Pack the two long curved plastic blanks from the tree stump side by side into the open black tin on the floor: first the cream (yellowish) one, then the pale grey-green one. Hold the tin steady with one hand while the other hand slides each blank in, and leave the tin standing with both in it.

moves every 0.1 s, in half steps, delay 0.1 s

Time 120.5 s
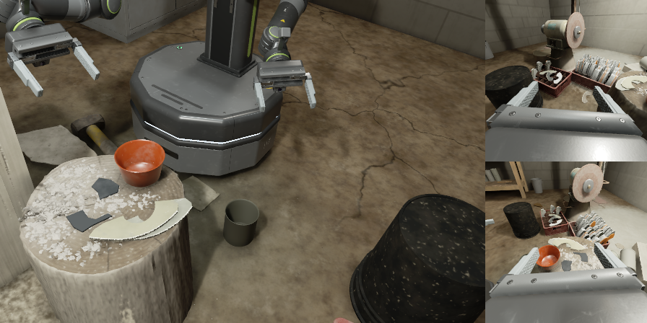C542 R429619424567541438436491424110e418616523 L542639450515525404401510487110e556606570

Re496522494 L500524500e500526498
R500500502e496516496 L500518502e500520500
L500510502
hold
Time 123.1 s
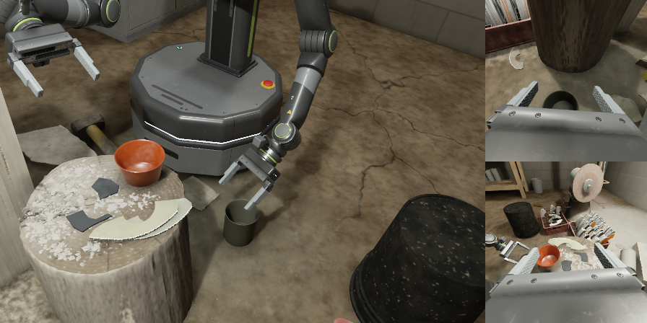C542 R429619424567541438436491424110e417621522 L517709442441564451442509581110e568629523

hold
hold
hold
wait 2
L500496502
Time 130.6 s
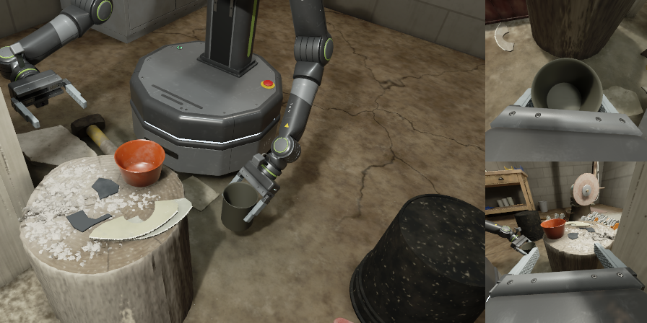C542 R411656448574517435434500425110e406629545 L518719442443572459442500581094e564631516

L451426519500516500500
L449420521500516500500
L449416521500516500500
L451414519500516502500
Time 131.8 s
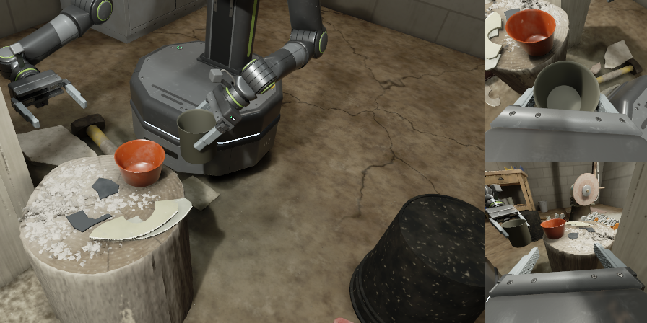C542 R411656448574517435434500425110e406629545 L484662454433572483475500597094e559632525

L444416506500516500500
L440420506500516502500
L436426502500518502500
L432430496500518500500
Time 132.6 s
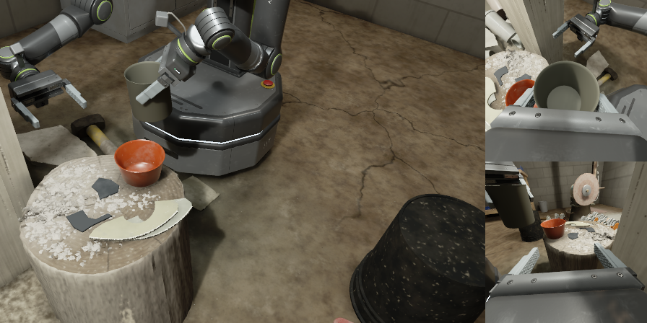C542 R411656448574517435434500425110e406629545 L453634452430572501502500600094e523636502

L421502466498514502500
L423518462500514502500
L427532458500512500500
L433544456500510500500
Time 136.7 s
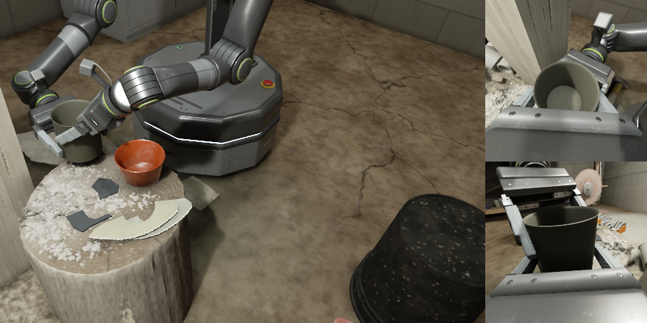C542 R428660429574517435434500425096e414624528 L422652433424564515520500598094e507629482

R502498502500500500493
R502498502
hold
hold
R500498502500500500493
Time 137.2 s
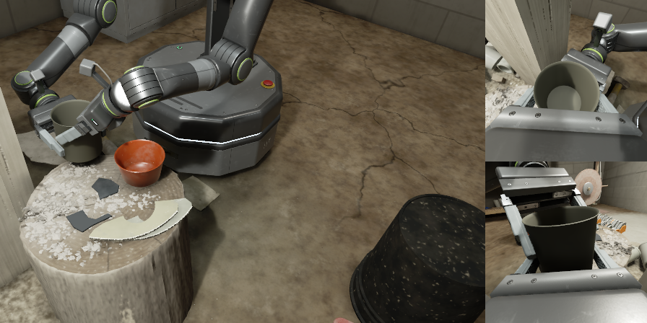C542 R428660429574517435434500425094e414624528 L422652433424564515520500598094e507629482

R500498502500500500504
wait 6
L500498500500500500516
hold
hold
hold
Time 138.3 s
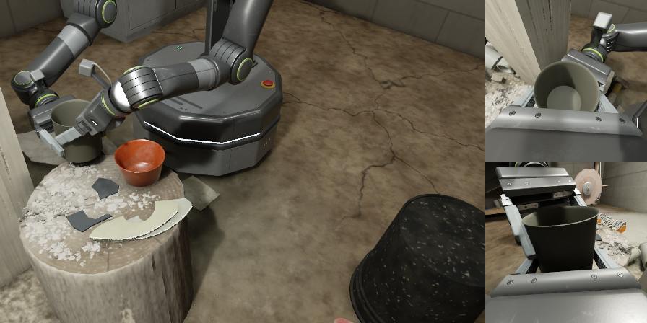C542 R428660429574517435434500425094e414624528 L422652433424564515520500598100e507629482

hold
hold
L504496502
L520482499
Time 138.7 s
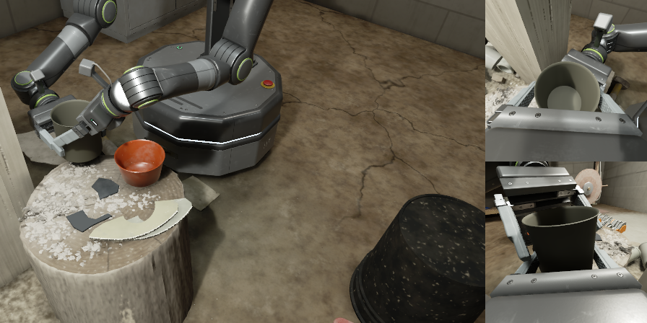C542 R428660429574517435434500425094e414624528 L422651433424564515520500598110e507629482

L540466493
L558456486500498498500
L569454478502492494460
L571462466502486490460
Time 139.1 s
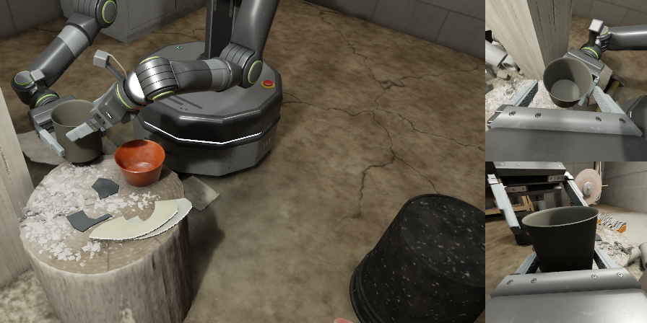C542 R428660429574517435434500425094e414624528 L434643429425565513517499599110e516630478

L569474456504482488460
L562490442504476486500
L556504430504472484460
L550516419505470482468
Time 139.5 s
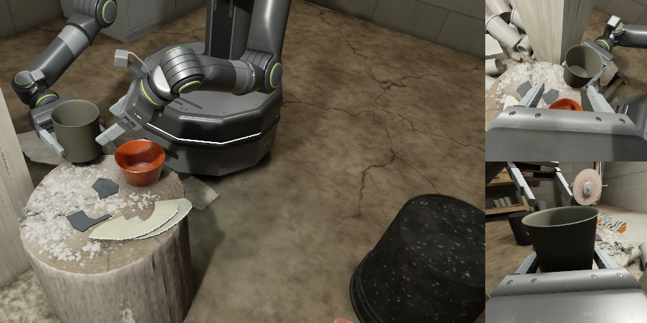C542 R428660429574517435434500425094e414624528 L448640417432573503499495600071e527627469

L546522415502468484500
L544530417500468484500
L542536419500468486500
L540544425500466486500
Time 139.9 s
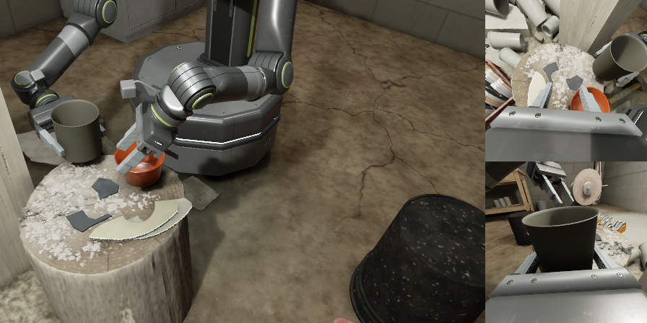C542 R428660429574517435434500425094e414624528 L458647398442580489474494596054e530622462

L540550437500466486500
L541554453498466488500
L543556469498466490500
L538552487498470490500
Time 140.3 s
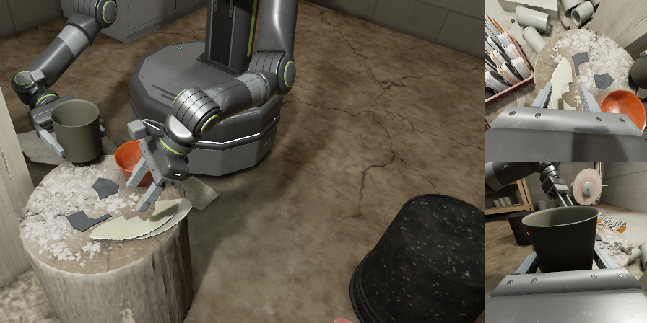C542 R428660429574517435434500425094e414624528 L467659386454585476449497586054e531622461

L530542497498478492500
L516522500498488496500
L506506502
hold
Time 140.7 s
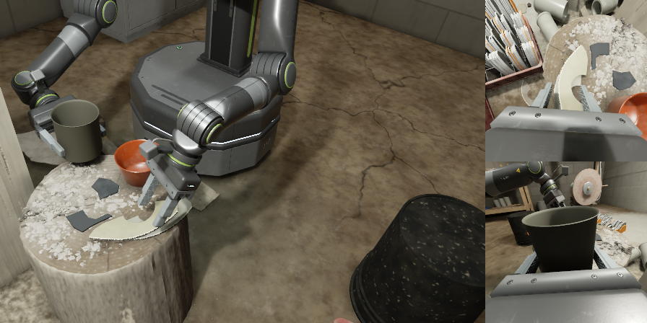C542 R428660429574517435434500425094e414624528 L472665386460587470440500580054e532624464

hold
L492508498500500500493
L486518494500498500500
L486524492
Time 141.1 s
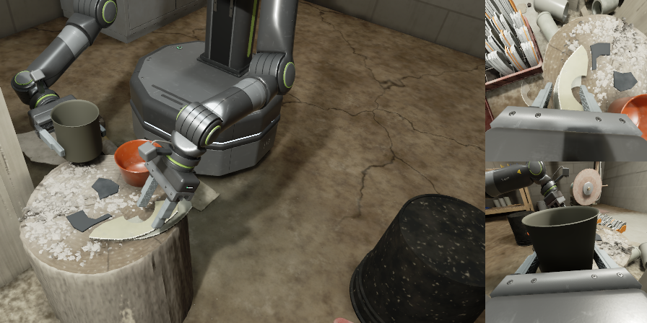C542 R428660429574517435434500425094e414624528 L471667385460587470440500580054e531624464

L490524494
L494520496498500500500
L496512498
L498506500
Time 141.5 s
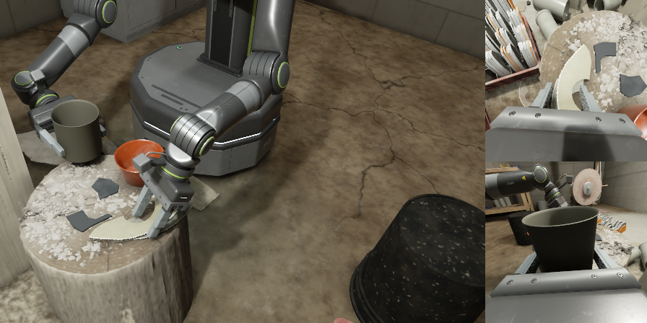C542 R428660429574517435434500425094e414624528 L469673384460587470440500580047e528624464

hold
hold
L500498502500500500493
hold
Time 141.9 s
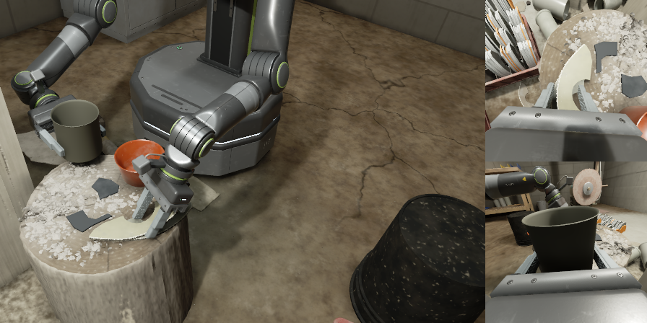C542 R428660429574517435434500425094e414624528 L468673384460586470440500580040e527624464

L500498502500500500493
hold
L500498502500500500493
hold
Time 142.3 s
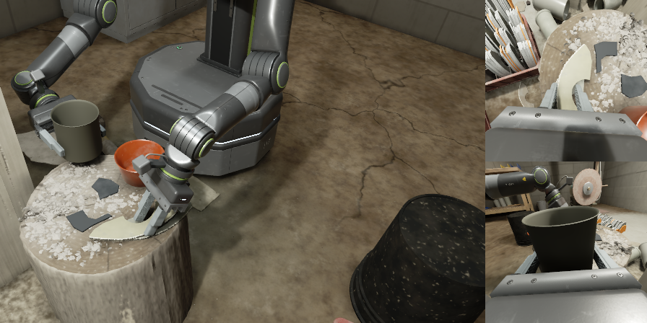C542 R428660429574517435434500425094e414624528 L468673384460587470440500580034e527624464

hold
hold
L502484502
L502472504
L502466504
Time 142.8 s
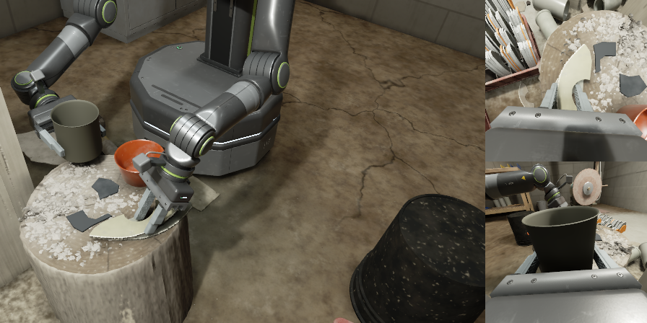C542 R428660429574517435434500425094e414624528 L469670384460587470440500580034e528624464

L502466504
L502466504
L502470504
L502482502
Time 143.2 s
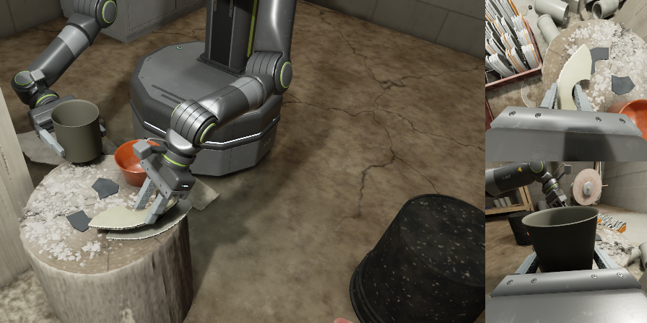C542 R428660429574517435434500425094e414624528 L469664385460587470440500580034e530623463

hold
hold
hold
L498482504504494502500
L494466506510488506500
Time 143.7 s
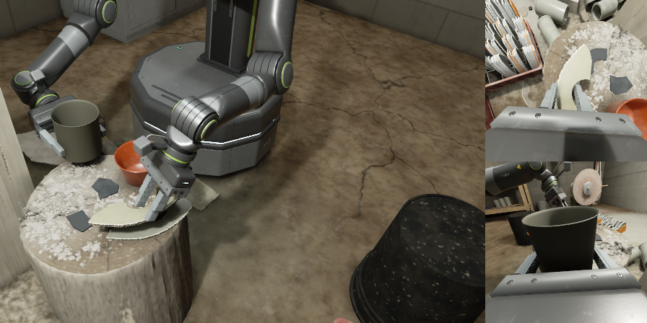C542 R428660429574517435434500425094e414624528 L469662385460587470438499579034e530623463

L490458510518480511500
L484454514526470515500
L477452519532464517500
L475452525535462519500
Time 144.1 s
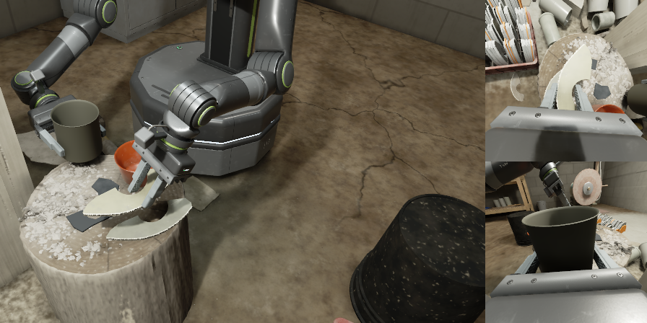C542 R428660429574517435434500425094e414624528 L466652388457587477424478562034e529621459

L471450529538460517500
L467448531538460515500
L463448535540460513500
L461448537540460513500
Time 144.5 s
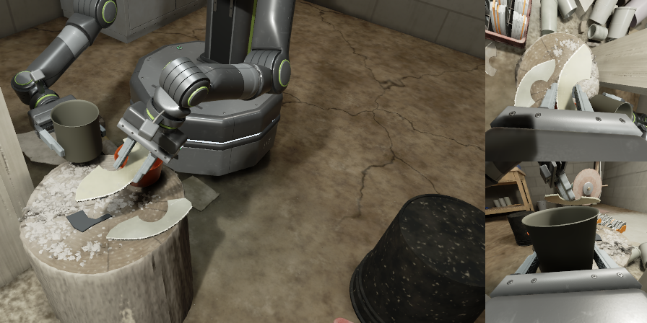C542 R428660429574517435434500425094e414624528 L459641395451587489414455526034e526618456

L459448541540460511500
L459448543542462509500
L457448543542462507500
L455448543542462507500
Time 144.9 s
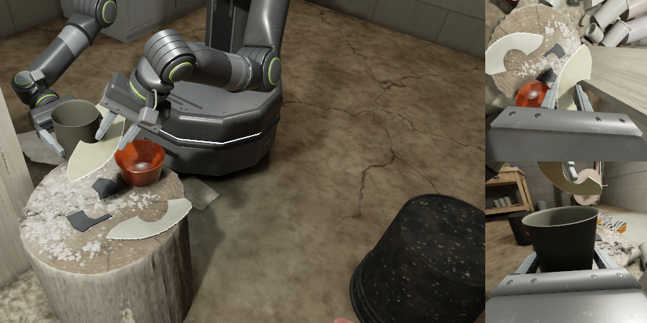C542 R428660429574517435434500425094e414624528 L449630404447585500416448484034e519616454

L455452545542462505500
L457454545544462503500
L457456545544462501500
L457460545544462499500
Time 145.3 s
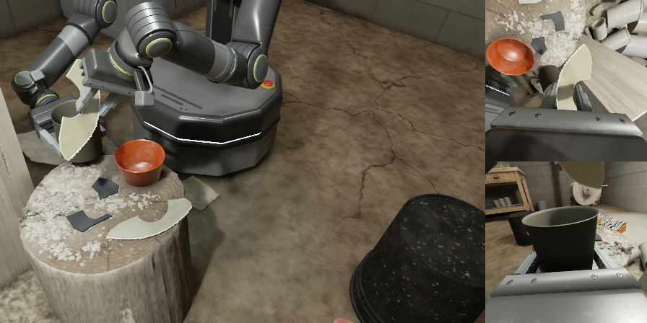C542 R428660429574517435434500425094e414624528 L441621412443582510426455450034e513615454

L459464543544464499500
L461468541546464497500
L463472539546464495500
L465476537546466493500
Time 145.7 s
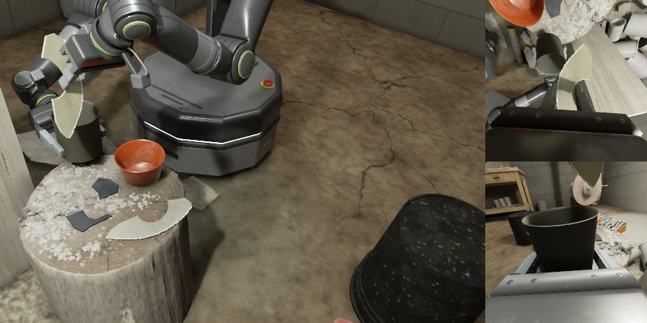C542 R428660429574517435434500425094e414624528 L431614421440577522445480419034e506612454

L469484533546466493500
L471490531546468491500
L475496527546468489500
L479502523544470487500
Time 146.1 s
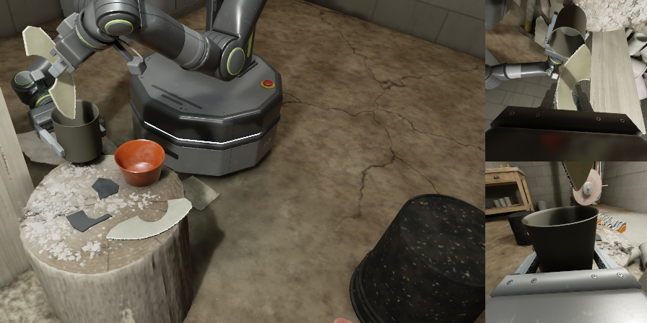C542 R428660429574517435434500425094e414624528 L424611428438572533467515407034e500611456

L485518520538474487500
L490534514530478485500
L494550510519486483500
L496560508509492482500
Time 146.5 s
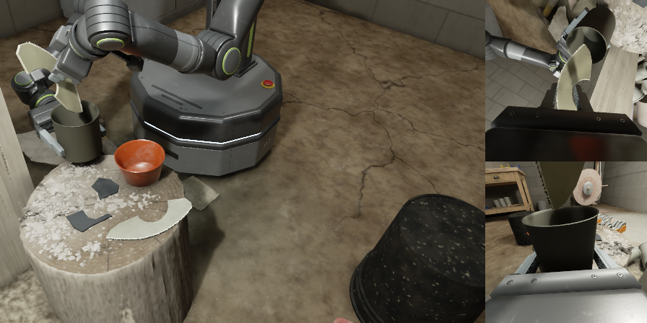C542 R428660429574517435434500425094e414624528 L421619432440569541489543411034e497613459

L498566508503496482500
L500564508498498484500
L500556506496498484500
L498548506496498484500
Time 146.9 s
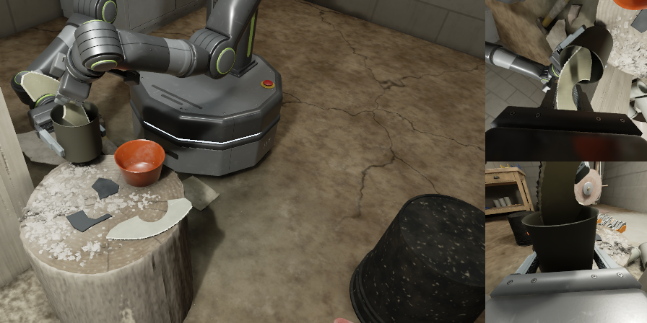C542 R428660429574517435434500425094e414624528 L421633433449576540497545411034e495615463

L496542508496500484500
L498538506496500486500
L498532506498500488500
L500524504498500490500
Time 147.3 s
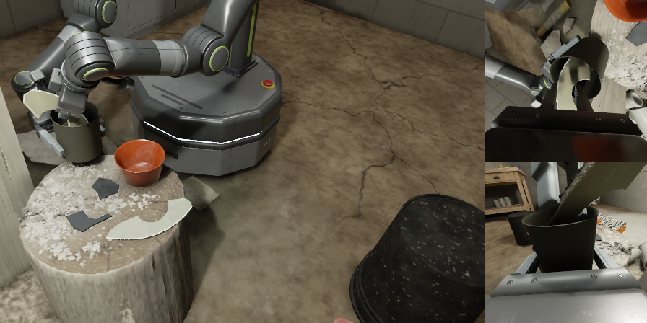C542 R428660429574517435434500425094e414624528 L420642435458582539502543410034e491614466

L500510502
L500502502
R502496500
hold
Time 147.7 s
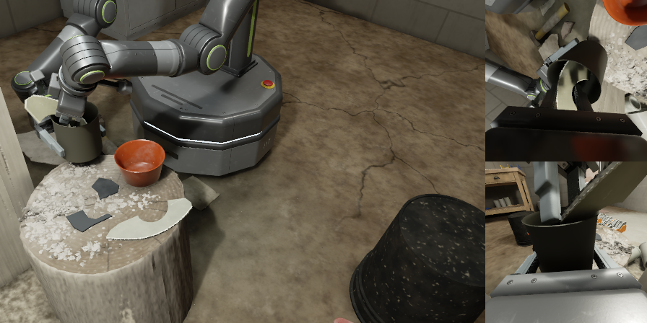C542 R428660429574517435434501425094e414624528 L420644435459583538503543410034e490614466

L502498502500498500510
hold
L500500502
hold
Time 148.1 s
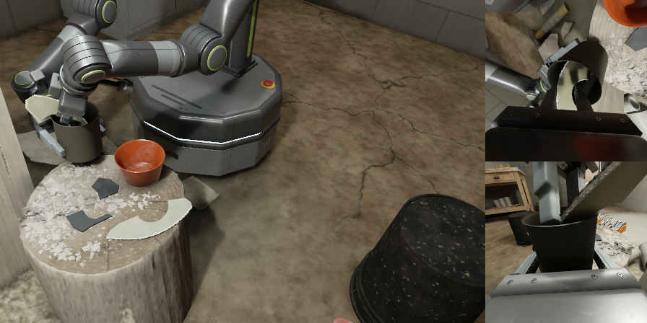C542 R428660429574517435434500425094e414624528 L420644435459583537504543410033e491615467

hold
hold
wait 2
L508482492500502500500
L518464485498502500500
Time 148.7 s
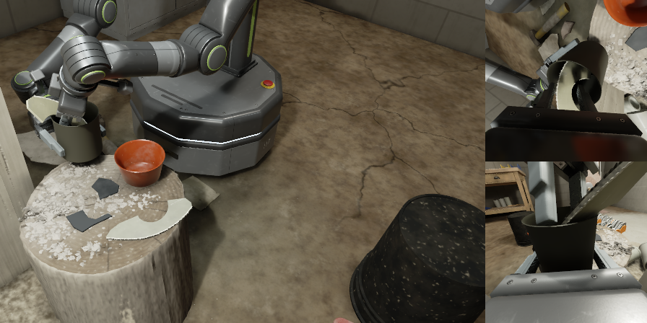C542 R428660429574517435434500425094e414624528 L420644435459583538504543410043e491614466

L527458479494508504500
L531462475488516508500
L533470471478524511500
L535482471472532513500
